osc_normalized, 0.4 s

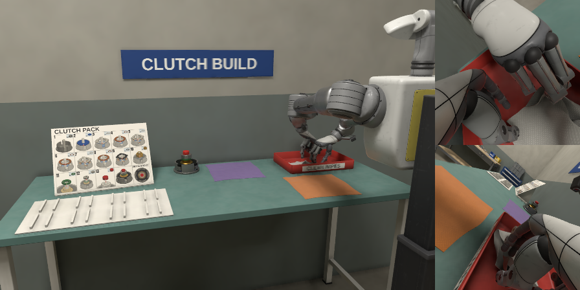R 665 -28 45, 4 25 -97, -1 97 25, 34, tips 14 25 134, 25 76 136, 7 75 135, -11 43 71. L 754 -10 44, -1 21 -98, 0 98 21, 19, tips 14 -26 134, 16 -76 136, 7 -47 81, -11 -43 71. Base. Camera -843 885 564, 94 -23 -25, -24 -97 0

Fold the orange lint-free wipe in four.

[-0.003, -0.073, 0.183, 0.000, 0.000, 0.000, 0.34, 0.000, 0.000, 0.000, 0.000, 0.000, 0.000, 0.000, 0.000, 0.000, 0.000, 0.000, 0.000, -0.006, -0.023, 0.184, 0.000, 0.000, 0.000, 0.63, 0.000, 0.000, 0.000, 0.000, 0.000, 0.000, 0.000, 0.000, 0.000, 0.000, 0.000, 0.000, 0.000, 0.000, 0.000]
